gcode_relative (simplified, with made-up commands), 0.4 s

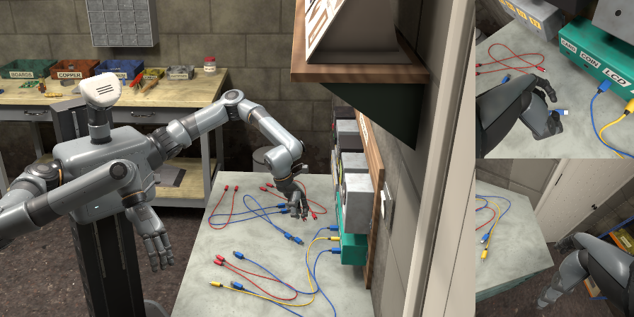R 503 -50 201, 0 0 -100, 100 0 0, 96, tips 17 -13 122, 29 106 123, 6 107 125, -18 107 121. L 490 468 85, 49 -26 -83, 39 -79 48, 9, tips 17 -29 108, 26 -64 109, 6 -44 75, -13 -40 67. Base. Camera 1509 -471 1002, -74 51 -45, 58 82 -3

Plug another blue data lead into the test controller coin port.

T2 G91 G1 X-3.3 Y-9.0 Z-43.6 A19.3 B4.9 C-15.2 S8.8
